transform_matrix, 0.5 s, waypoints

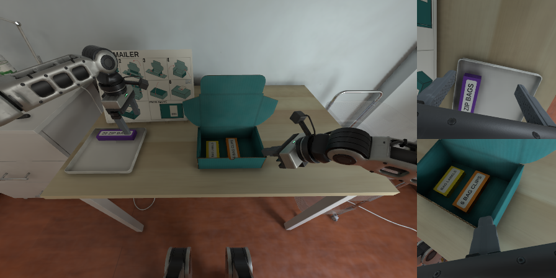R 411 -191 826, 50 43 -75, 65 -76 0, 0. L 529 280 857, 0 -1 -100, -100 0 0, 97. Base. Head 0 48. Camera 118 0 1215, 67 0 -74, 0 -100 0
right matrix: 0.567 0.652 0.503 0.411 0.492 -0.758 0.429 -0.191 0.661 0.005 -0.750 0.826; gripper: 0.000
left matrix: 0.005 -1.000 -0.004 0.529 -1.000 -0.005 -0.010 0.280 0.010 0.004 -1.000 0.857; gripper: 0.097
base: 0.000 0.000 0.000
head: -0.001 0.838

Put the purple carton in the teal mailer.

right matrix: 0.582 0.648 0.491 0.411 0.494 -0.762 0.419 -0.192 0.645 -0.001 -0.764 0.818
left matrix: 0.006 -1.000 -0.002 0.555 -1.000 -0.006 -0.005 0.389 0.005 0.002 -1.000 0.836
head: -0.005 0.837
